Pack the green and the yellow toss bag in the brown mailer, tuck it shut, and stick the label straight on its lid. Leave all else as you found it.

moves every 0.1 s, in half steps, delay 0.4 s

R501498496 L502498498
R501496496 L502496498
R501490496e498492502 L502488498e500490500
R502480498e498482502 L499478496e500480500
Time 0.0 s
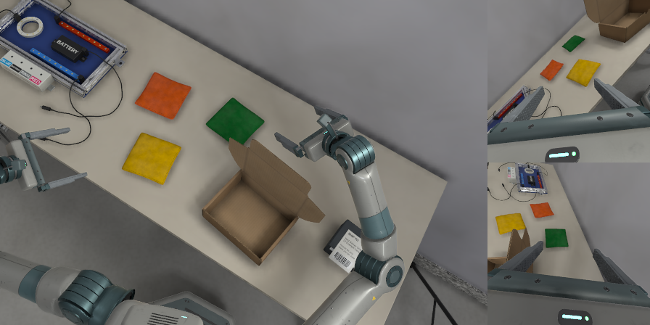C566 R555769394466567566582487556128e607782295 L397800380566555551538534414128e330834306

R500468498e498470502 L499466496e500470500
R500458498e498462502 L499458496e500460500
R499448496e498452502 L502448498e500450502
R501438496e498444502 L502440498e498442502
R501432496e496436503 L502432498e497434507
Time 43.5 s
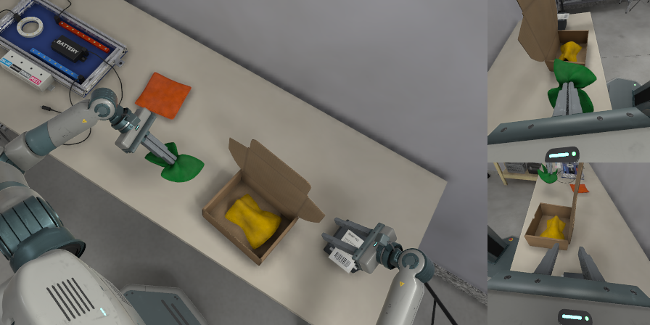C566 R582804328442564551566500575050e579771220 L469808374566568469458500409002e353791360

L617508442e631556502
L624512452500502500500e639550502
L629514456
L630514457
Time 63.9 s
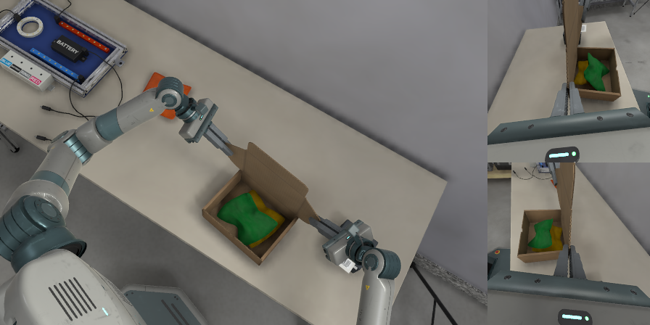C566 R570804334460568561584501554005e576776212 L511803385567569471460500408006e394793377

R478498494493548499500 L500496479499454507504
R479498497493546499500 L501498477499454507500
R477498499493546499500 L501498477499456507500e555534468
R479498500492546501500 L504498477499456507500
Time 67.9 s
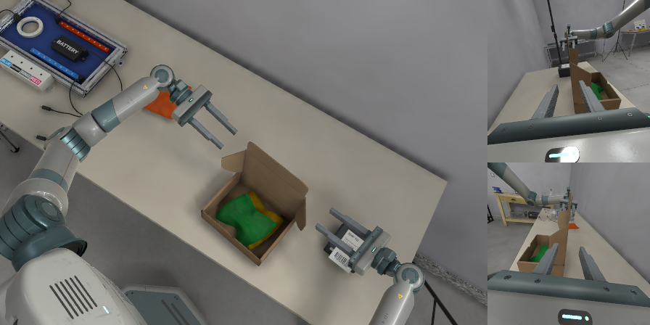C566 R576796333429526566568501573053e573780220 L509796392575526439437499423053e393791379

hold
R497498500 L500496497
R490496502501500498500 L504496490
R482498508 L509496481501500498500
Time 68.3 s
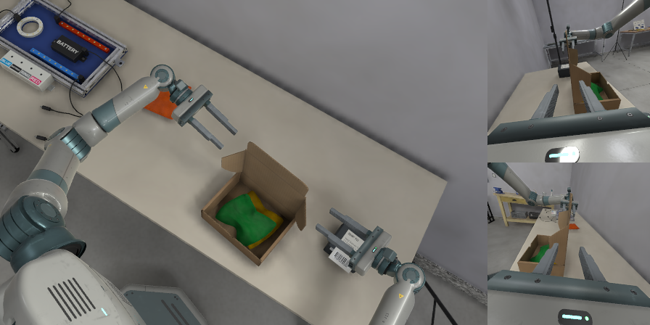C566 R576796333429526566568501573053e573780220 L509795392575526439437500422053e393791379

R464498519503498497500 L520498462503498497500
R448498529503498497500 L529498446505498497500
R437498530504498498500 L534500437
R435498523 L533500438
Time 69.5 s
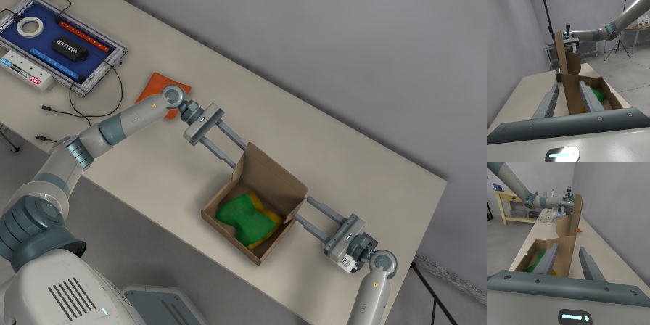C566 R559796342429526566567497574053e569786221 L519796376576527441438504422053e395796374

R463524460536500471500 L466524457535500469500
R465528461538500469500 L467528458536502468500
R468530464538500469500 L469532462536502468500
R469534465538498469500 L472534465536502468500
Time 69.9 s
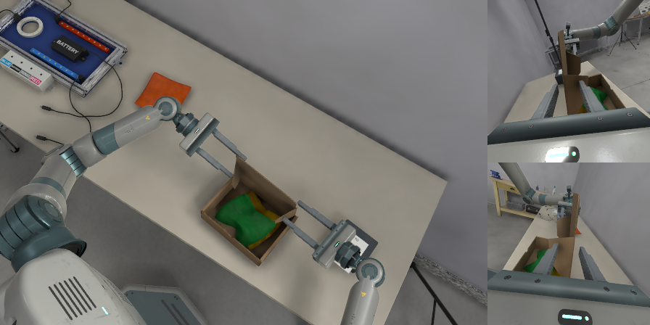C566 R553798337432525569566480572053e565791213 L515797369579525444439520423053e388800368

R472538468538498469500 L474538466536500468500
R474540472536498471500 L475540471535500469500
R477538475532498469500 L474540478533500471500
R483534480523494470500 L472536486529500475500
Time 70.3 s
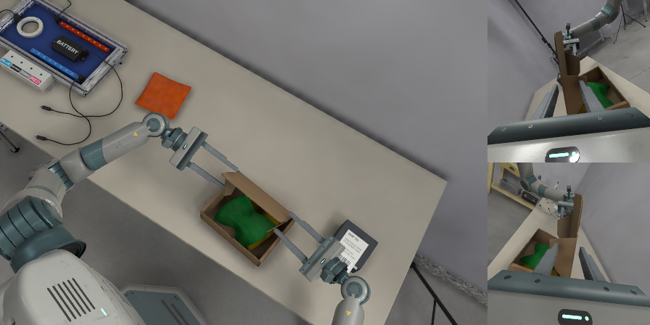C566 R547802331436521574560454565053e558798202 L510802362583522449445546430053e380806358

R490524484509486471500 L466528497522502484500
R498514490495478475500 L461520506512502495500
R502504494489480480500 L466512505507504501500
R503500497489486485500 L477508502503504503531
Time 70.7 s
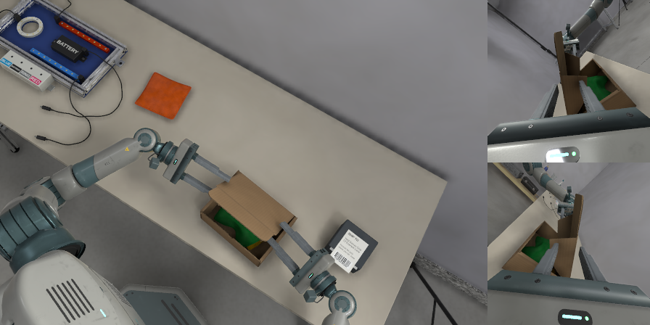C566 R543808326439517578549431553053e550804196 L505808357587516453455569442053e375811347

R503498497494492492500 L489504498
hold
hold
hold
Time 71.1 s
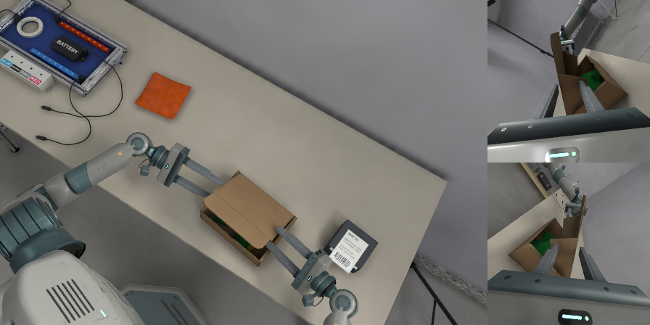C566 R542812324435525572532424556053e553802197 L500813358587516453459577450053e370811342

L501498496
L508498491
L519498482
L525498477
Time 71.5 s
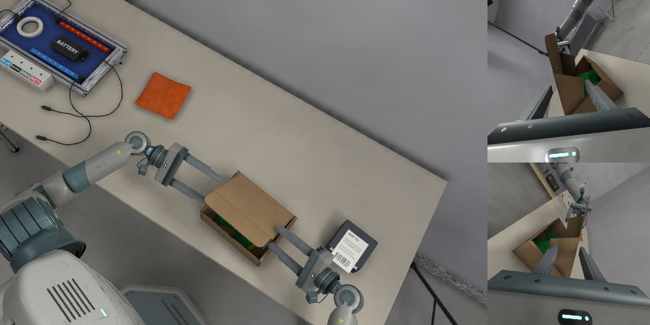C566 R543812323433529568528424559053e555800199 L499813357586517452458576451084e370811343

R502500494502504501500 L523498477
R511498488505506504500 L516498482
R527494475511514512500
R540486466514522517460
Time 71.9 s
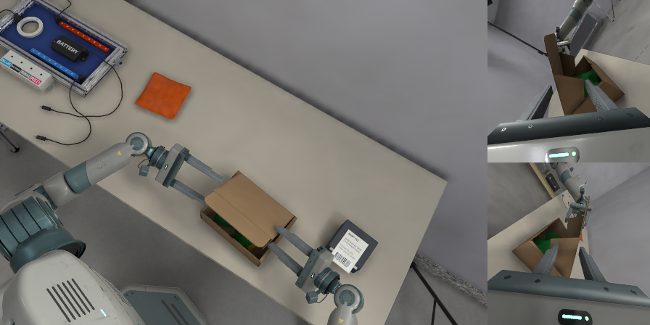C566 R543812323433529568528424559053e555800199 L500813356586517452458577451084e371812342

R537466466508526515460
R527438475498526509465 L498498499500500500482
R508410491486524501500
R493398505480522496500
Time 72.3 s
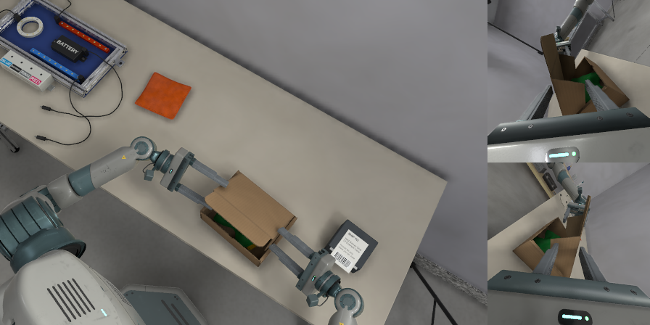C566 R545811321435524573534424555051e552802194 L503813353586517452458576451084e372812342

R470404516477522493500e552448487 L498500499
R448420526477520493500
R423444536478518494500 L498500499502500501495
R405464545480516496500
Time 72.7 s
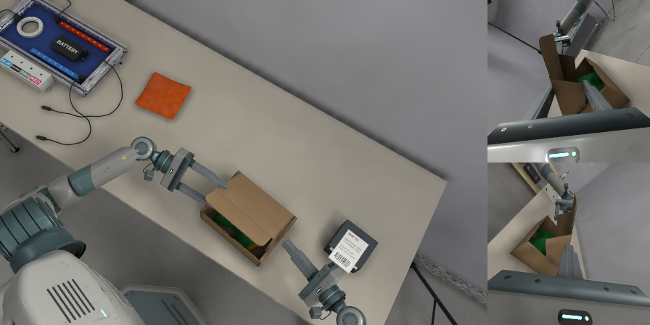C566 R550801318446523581545427551000e555796184 L503813353586516452458576451071e372812342

R391480549480516496500
R386484552481516494500e485536606
R385486553481516494500
R387488553483516496500
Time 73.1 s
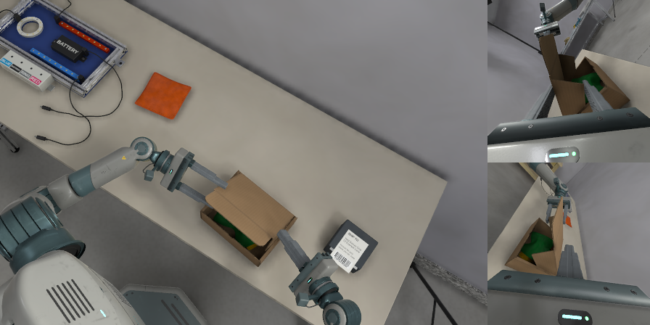C566 R543789322456535583548431555000e561791186 L503813353586516452459576451071e373812342

R392488551483516496500
R398488547483514496500
R419488535486512495500
R443492522
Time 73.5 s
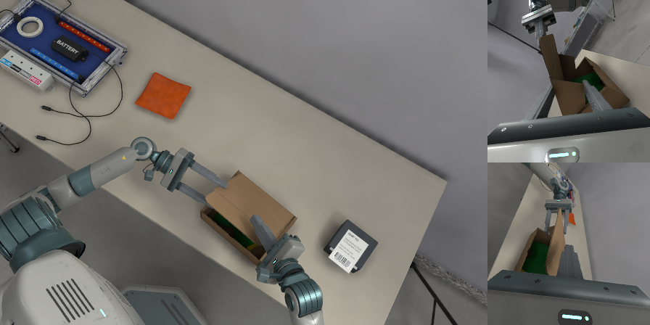C566 R523786330465546581551437558000e560796202 L503813353586516452458576451071e372812342

R471496509496504499500
hold
hold
hold
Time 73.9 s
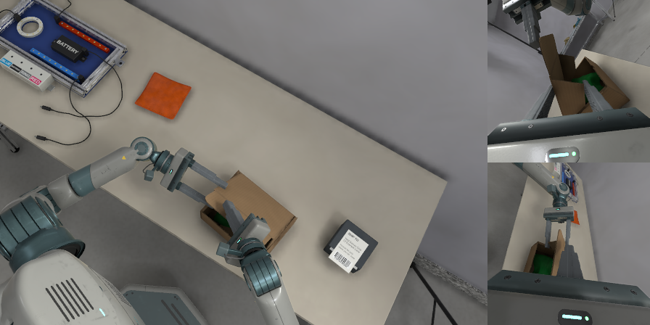C566 R504784340474556579555441560000e551801230 L503813353586516453458577451071e373812342

hold
hold
R495502496
R490510494
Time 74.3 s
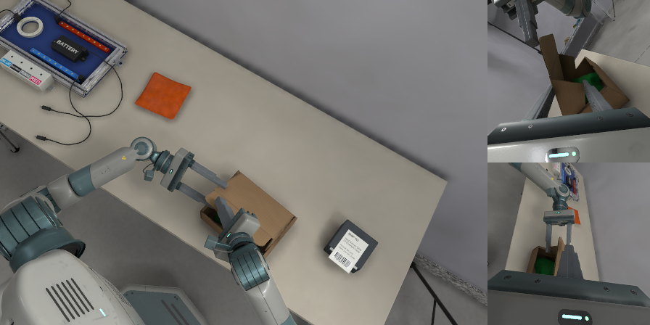C566 R502784341475557578555442560000e551801232 L503813353586516453458577451071e372812342

R479524487
R472538483500498500500
R475552480
R482562484
R489570491
R496574499
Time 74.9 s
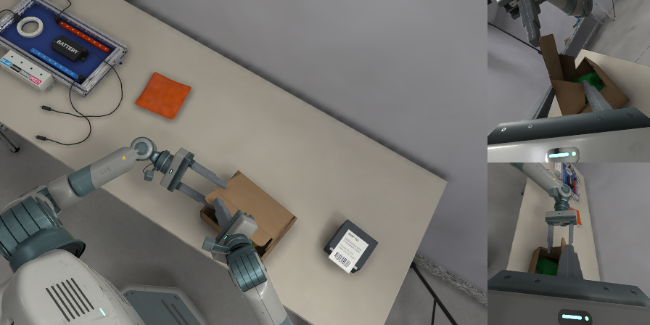C566 R500787340475557578555442560000e549802231 L503813353586516452458577451071e372812342

R500576503
R502574504
R506566511
R518554521
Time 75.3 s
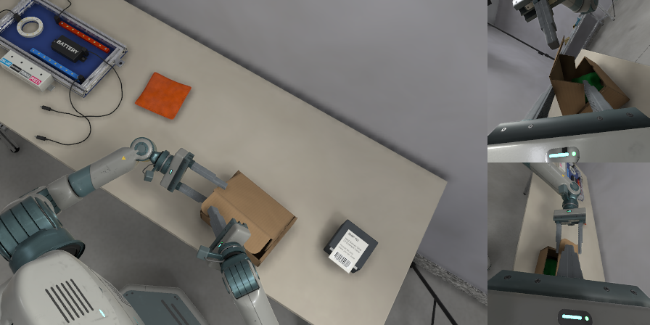C566 R497798337474557578555442560000e544808222 L503813353587516453459577451071e373812342

R528542529 L500496497499500502500
R531528532
R520514520 L498498499500502503500
R506504502 L497500497502504504500
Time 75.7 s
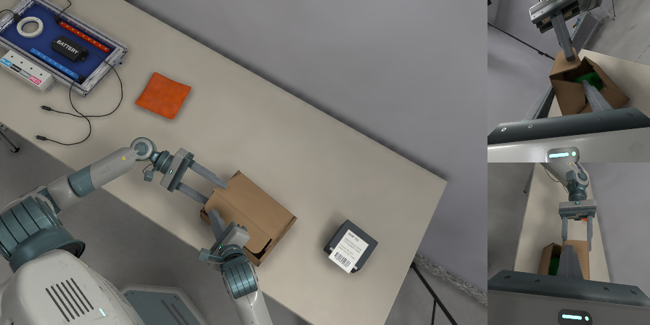C566 R498808339474556579555441560000e541810217 L503813353587516453459577451071e372812341

R495500490 L494502498506508508500
R490500484 L491502498511514515510
R493502486 L486504501520522523507
R497506492 L485502505526528528500e521456595
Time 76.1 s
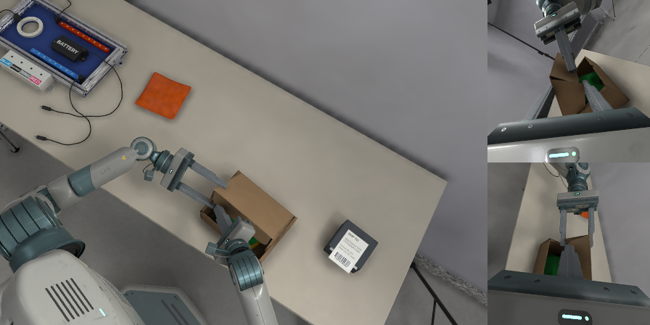C566 R502812344474556578554442560000e542809217 L503813353586517452458577451071e373812342

R498508496 L486502509529530528500
R500510497 L488502508530530526500
R498512496 L488504505531530522500
R497518495 L486506504534528519500
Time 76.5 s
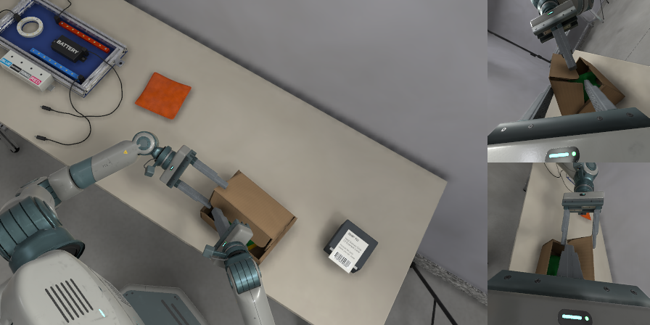C566 R500812342474557578555442560000e542810216 L502814354581526447449576460078e373809348

R497524492 L486512501535524515500
R495528490 L486514498536520510500
R497524492 L489514498529516507500
R497518495 L491510498520512504500
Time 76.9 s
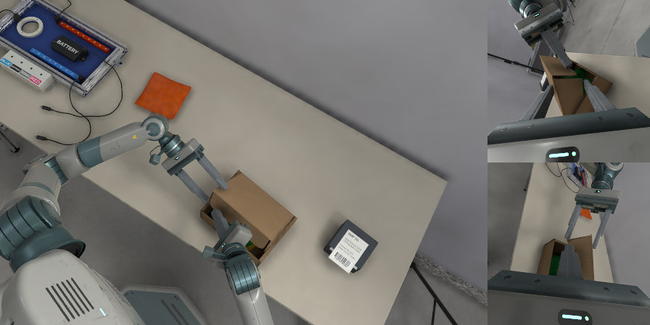C566 R500814341474557578555442560000e541811215 L500815355564549441432572487078e379800366

L496504499511506502500
hold
R501500498
hold
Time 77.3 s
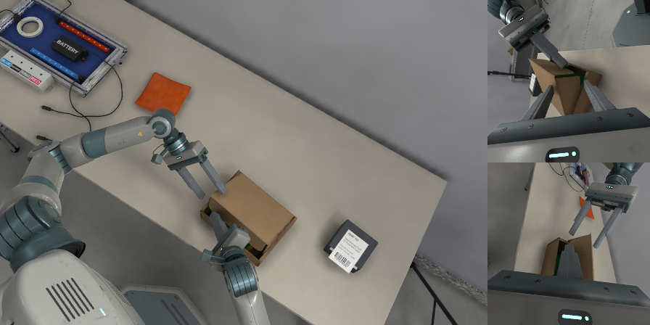C566 R499819340474557578555442560000e539812212 L498817356555563445428569507078e382796371

hold
R501502498 L497500497503502500500
R501504498 L497502497507504501500
R500512497500502500500 L495508496516508500500
R500516497 L493514496523510501500
R498520496 L493518496527510500500
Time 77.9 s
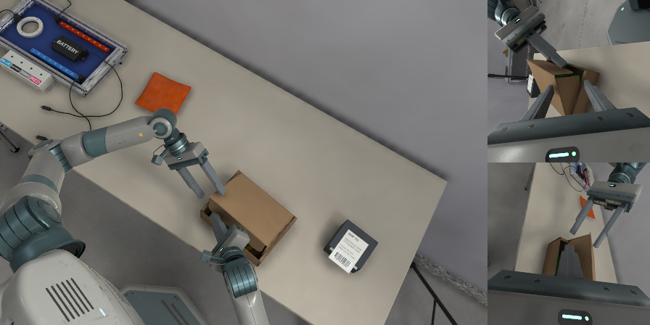C566 R499819340474557578555442561000e539812212 L497817356554564446428568509078e382796372

R497516495 L491520495528508498500
R495510485 L493522496527508497500
R494502471 L493524496527508497500
R492498445500502500500 L494526495527506497500
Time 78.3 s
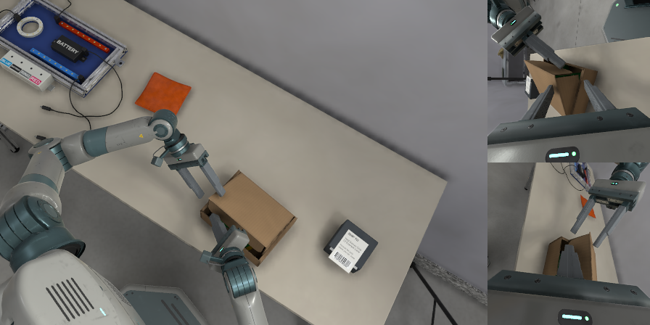C566 R498821340474557578555442560000e538813211 L497819356552568449428567516078e382795372

R495494427499504504540 L494528495527504497500
R511490427493506515500 L495536496531504492500
R530486441489510525500 L497538497535504488500e475518471
R547484461485512535500 L498542499536504486500
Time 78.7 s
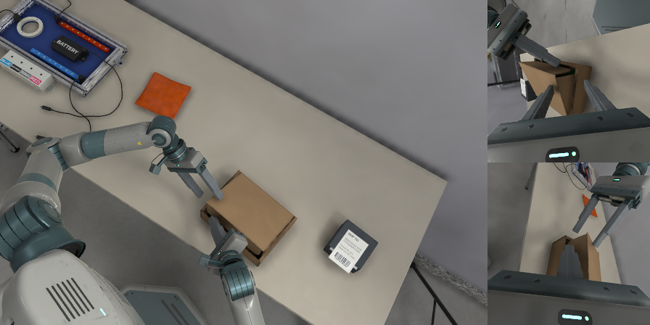C566 R498824338474557578555442560000e537813208 L496822356552575458430565530078e380794372

R555484471484514539500 L499540502536502486500
R558482476483516541500 L502532501529502488500
R561484476482516542500 L500526500522502490500
R561482476482516542500 L500516500514502493500
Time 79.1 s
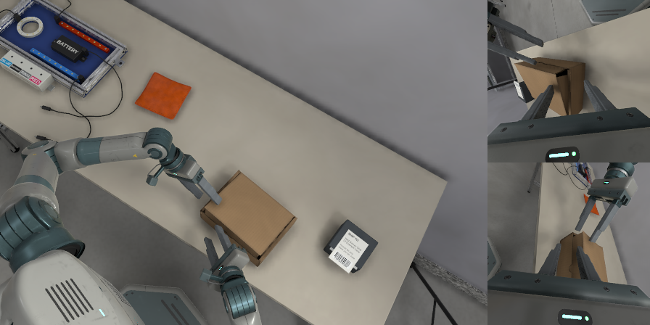C566 R499822326473558577561448560040e538812197 L495828356555579471434562543078e376796370

R561482476482516542500 L498510499508500497500
R561482476482516542500 L498502499
R559482478483516541500 L496490499
R561482479483516541500 L490462505
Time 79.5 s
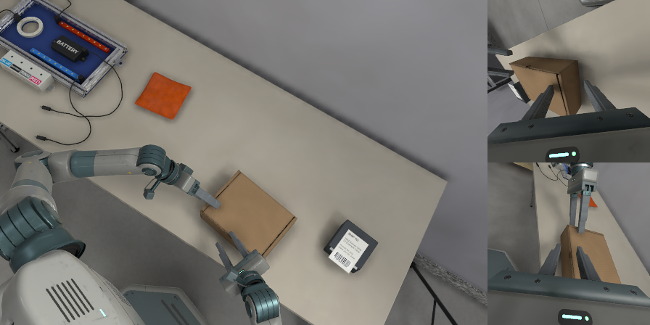C566 R510820321465558573578474557040e546806192 L495834356561578486439558555078e371799363

R559482477483516541500 L486434509499500502460
R559484477482516542500 L488424511494494500460
R559486477483516541500 L494436510486486501460e510486519
R559488477483516541500 L503456505479478503462e519504503
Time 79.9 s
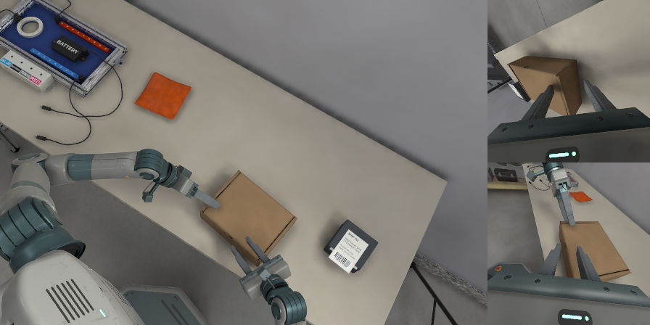C566 R521817318457556571586501551040e552801188 L495834356562577488440557556078e370798363

R559492478483516541500 L512472505470472503500e524516494
R559496478482516542500 L514482502468468504500
R558500479480514541500 L516488503466466505500
R560504480481516540500 L516488503466466505500
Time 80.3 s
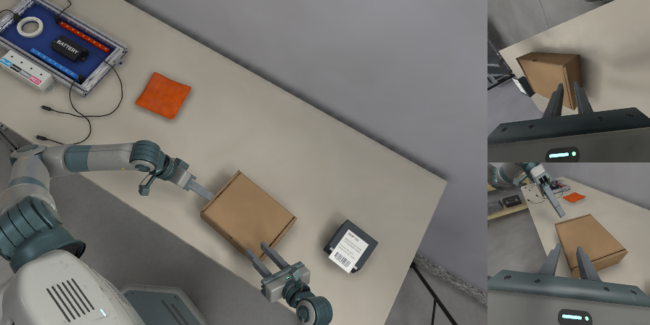C566 R530815315451553570587525542040e554798185 L493823358562577487438559552026e370795367

R558508479481516540500 L516488503466466505500
R558512479483516541500 L516488503468466504500
R558516479483516541500 L517486502466466502500
R558518482482516542500 L516486503466466502500
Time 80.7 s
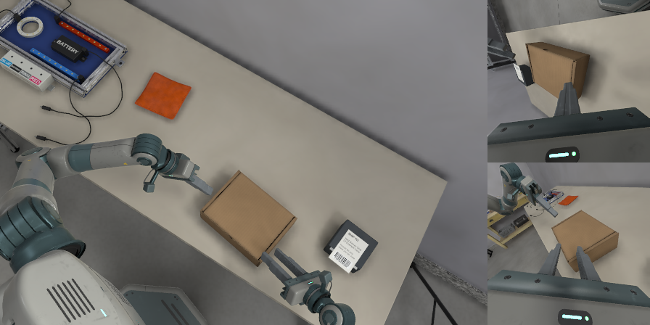C566 R541814311445547569581550530040e556795183 L496819359563576485429564529000e374798366

R558520482482516542500 L516486503468466504500
R558518482482516542500 L516488506468466504500e531524479
R557520481481516540500 L517488504466466505500e533524478
R560520480481516540500 L516488503466466505500e533524478
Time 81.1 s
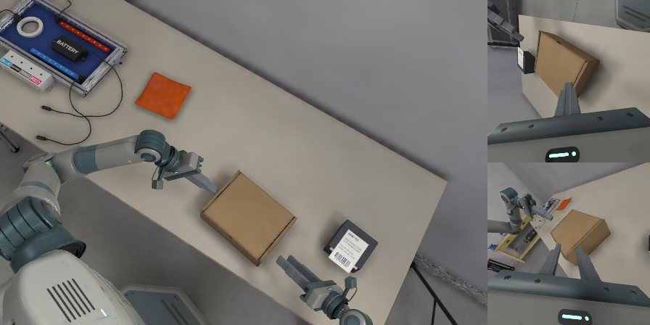C566 R552816307440540570566574515040e557794183 L499817360565574482424565497000e379802363

R560520480481516540500 L516486503468466504500
R560520480483516541500 L516486503468466504500
R560520480481516540500 L516486506468466504500
R558520482481516540500 L516486506465466504500
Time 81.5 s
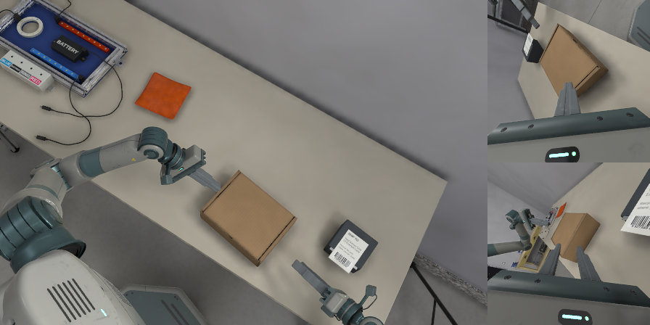C566 R561819304438533571548588502040e558794184 L502816361566572481426561472000e382805360

R557518483483514538500 L514488505465466504500
R550516485485514535500 L514488505466466505500
R543514487487512531500 L516486503468466504500
R532510491489510522500 L517486504468466504500e536520473
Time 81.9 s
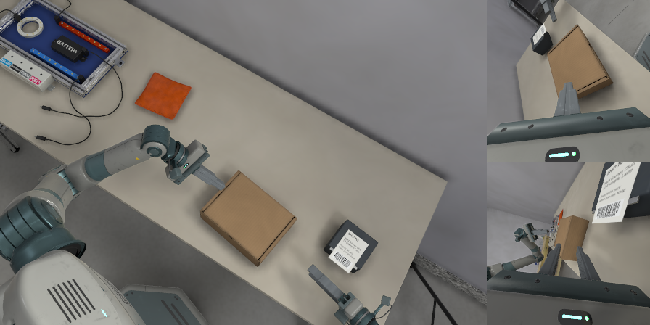C566 R573824301438524574522597487040e560793188 L505813362569570480434549443000e388809356

R522508493491506516500 L516486506468464504500e538520472
R512504495495504509500 L516486506468464504500e539518473
L514488505468466504500e537516476
R501498498 L514488505468468504500e538514478
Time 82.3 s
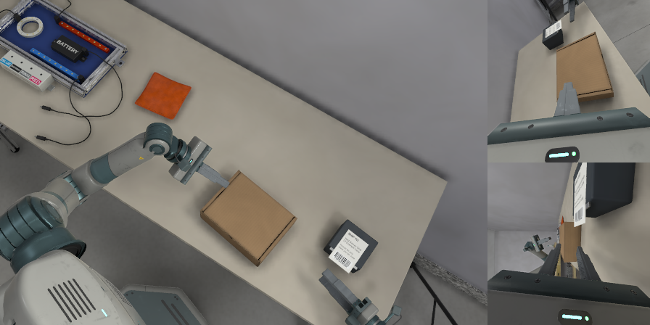C566 R582827298439518577500597478040e561793192 L508811363571568480447533422000e393812352

L513488506468470504500
L510490506476474503500
L507494504483482501500
L503496500492490501500
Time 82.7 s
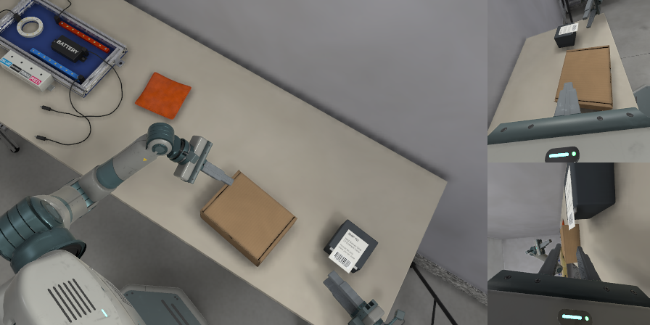C566 R585828298440517578494597475040e562792193 L511809364573566482464515408000e400815348

hold
hold
hold
hold
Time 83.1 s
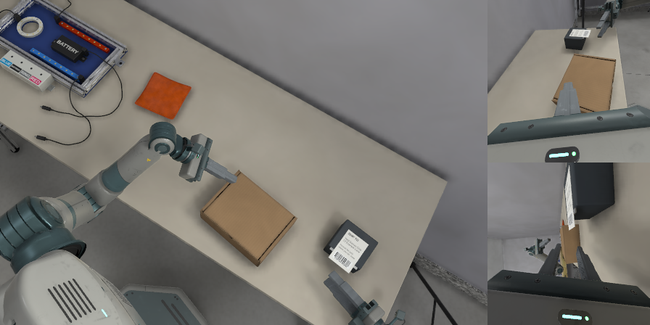C566 R585828298440517578494597475040e562792193 L513808365575564483476502403000e403816346

hold
R497498500 L497498500
R496498502 L496498502
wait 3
R500498503
R506500508
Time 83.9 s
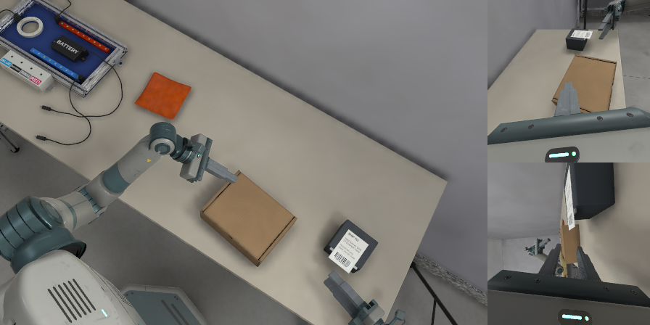C566 R585828298440517578494597475040e562792193 L514808365575564483478500402000e403817345

R515504519
R526508528
R529510533
R531508535
R523504531
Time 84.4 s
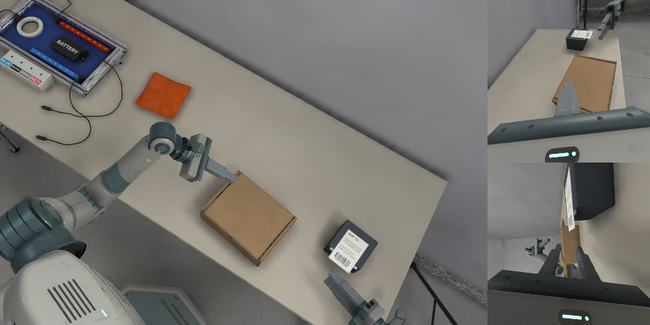C566 R586828299440517578494597475040e562792194 L513808365575564483478500402000e403817345

R519500524
R512500516
R506498511
R502498507
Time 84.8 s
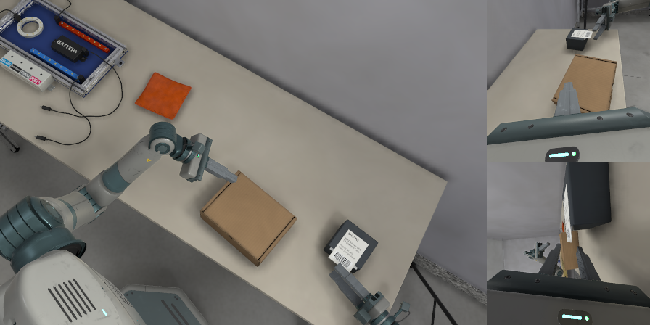C566 R591830304440516578494597475040e565791204 L514808365575564483478500402000e403817345

hold
R498498499
hold
R497498497500500500460
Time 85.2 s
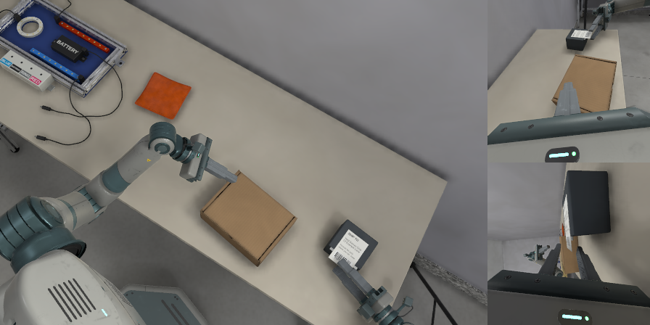C566 R594830307440517578494597475040e567789211 L513808365575564483478500402000e403817345

hold
hold
hold
hold
hold
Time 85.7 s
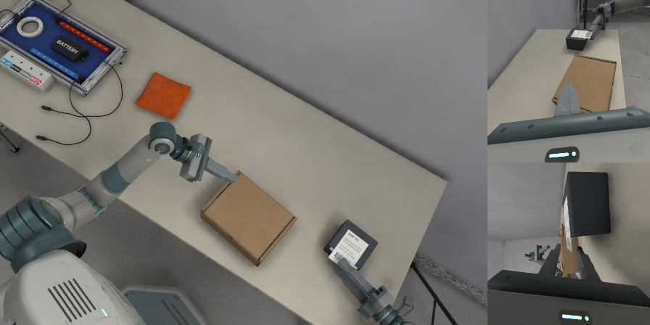C566 R594830307440517578494597475038e567789211 L513808365575564483478500402000e403817345

hold
hold
R495508496
R494502495
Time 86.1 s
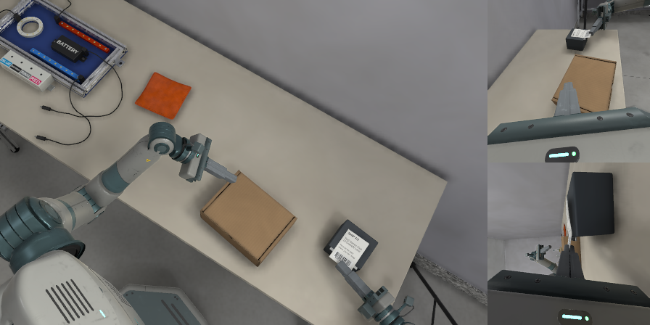C566 R594829307440515579494597477000e567789212 L513808365575564483478500402000e403817345

R491492492
R486480488
R482464481
R483450480
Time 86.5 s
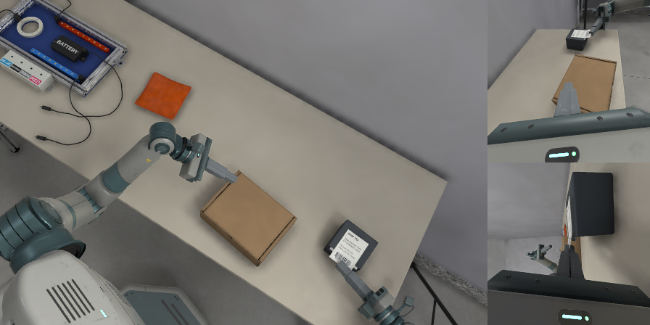C566 R594829307440514579493597478000e567789212 L513808365575564483478500402000e403817345

R480438477
R477430480
R462428488
R448432499502500501500e487504451
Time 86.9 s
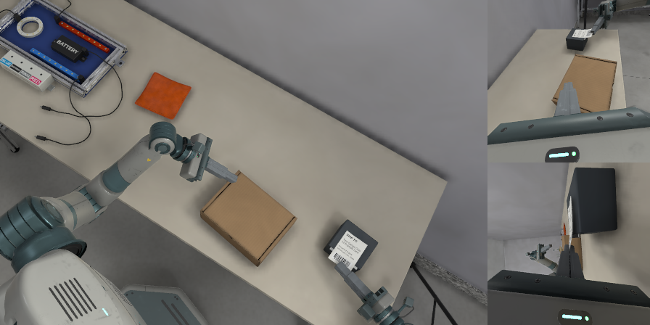C566 R592825305440516578494597475000e566789203 L513808365575564483478500402000e403817345

R425440519503500503500
R408448539505502504500
R392456554506502505500 L497500500
R384462563507502504500
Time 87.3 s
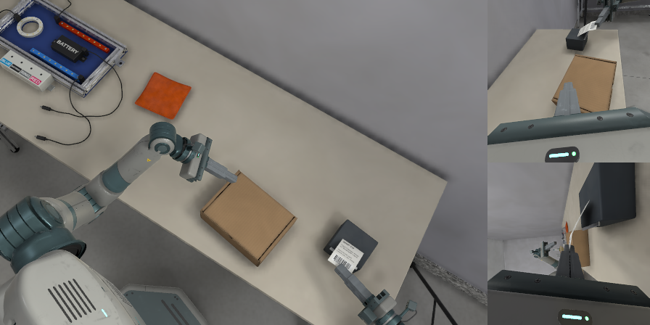C566 R587814303440517578494596474000e565788192 L513808365575564483478500402000e403817345

R378468566507502504500
R378474566
R377482565505502504500
R377490565505502504500
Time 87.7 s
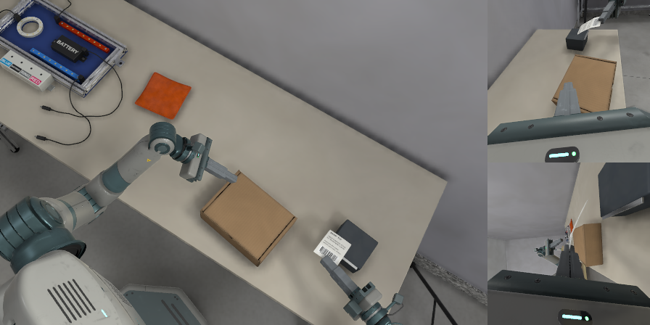C566 R572805309441514579492597476000e561792187 L513808365575564483478500402000e403817345

R376500567506502505500
R377504568507502504500
R381510566506502502500e453546544
R389512560506504502500e453544544
